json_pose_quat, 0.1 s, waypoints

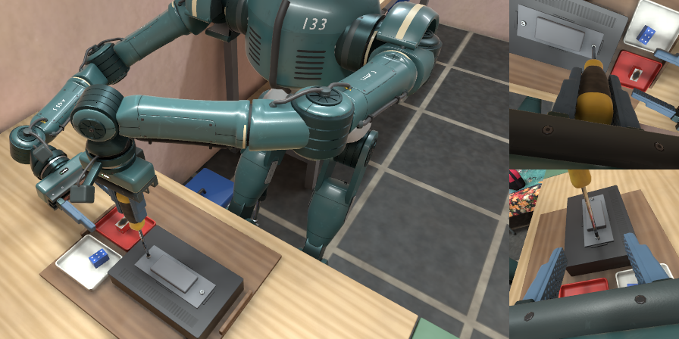R 530 -145 135, 0 93 -37, 100 0 -1, 66. L 531 -49 212, 1 0 -100, 9 -100 0, 29. Base. Camera 781 375 773, -58 -39 -72, -56 83 0
{"right": {"position": [0.530, -0.145, 0.135], "rotation": [0.399, -0.587, -0.584, -0.394], "gripper": 0.066}, "left": {"position": [0.531, -0.049, 0.212], "rotation": [0.001, 0.999, 0.044, 0.003], "gripper": 0.029}, "base": [0.000, 0.000, 0.000]}

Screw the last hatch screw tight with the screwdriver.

{"right": {"position": [0.529, -0.144, 0.135], "rotation": [0.398, -0.589, -0.585, -0.390]}, "left": {"position": [0.529, -0.050, 0.212], "rotation": [0.002, 0.981, -0.196, 0.003], "gripper": 0.000}, "base": [0.001, -0.001, 0.001]}
